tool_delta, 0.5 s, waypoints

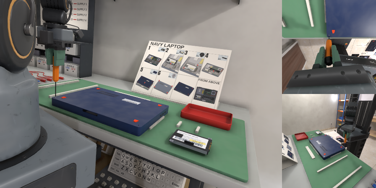R -272 96 626, 0 100 0, 96 0 -30, 18. Base. Camera 257, 3 27 96, 99 -12 0

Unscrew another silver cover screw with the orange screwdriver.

R500500496500500473491 B500500500
